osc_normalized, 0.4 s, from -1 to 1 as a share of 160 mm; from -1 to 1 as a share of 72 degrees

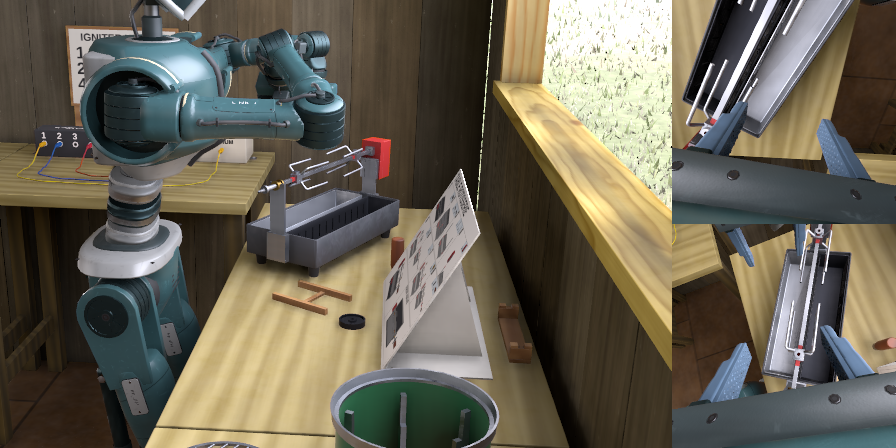R 274 198 335, 9 61 -79, 99 -14 1, 76. L 303 370 264, 0 0 -100, -99 17 0, 76. Base. Camera 457 -1657 705, -4 95 -31, 100 5 2

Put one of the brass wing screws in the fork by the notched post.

[0.200, -0.402, 0.061, -0.027, 0.046, -0.117, 0.59, 0.000, 0.000, 0.000, 0.000, 0.000, 0.000, -0.38, 0.000, -0.002, 0.000]
